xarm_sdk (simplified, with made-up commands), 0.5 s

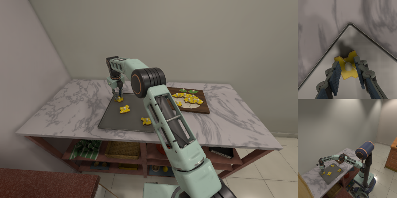R 615 409 43, 12 13 -99, 79 -62 1, 32. Base. Camera 3 140 583, 74 5 -67, 6 -100 0
arm.set_servo_cartesian([615.0, 408.9, 42.5, 179.2, -9.9, 52.1])
arm.set_gripper_position(197)
base.move(0.0, 0.0, 0.0)

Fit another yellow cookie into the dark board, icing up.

arm.set_servo_cartesian([614.9, 408.8, 44.9, 179.3, -9.9, 52.2])
arm.set_gripper_position(86)
base.move(0.0, 0.1, 0.0)
